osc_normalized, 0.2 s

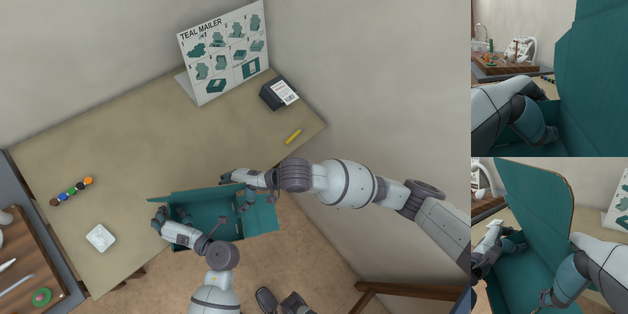R 545 -70 103, -19 42 -89, 98 11 -16, 73, tips 22 21 153, 30 120 156, 6 108 154. L 652 106 36, 69 -23 -69, -49 -84 -21, 31, tips 21 -32 153, 30 -84 155, 6 -84 154. Base. Camera 456 173 950, 22 -37 -90, -62 -76 16

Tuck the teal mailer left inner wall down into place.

[0.000, 0.000, 0.000, 0.000, 0.000, 0.000, -0.17, 0.000, 0.000, 0.000, 0.000, 0.000, 0.000, 0.000, 0.000, 0.000, 0.003, 0.015, -0.001, 0.000, 0.000, 0.000, 0.52, 0.000, 0.000, 0.000, 0.000, 0.019, 0.000, 0.000, 0.013, 0.000, 0.000, 0.000, 0.000]
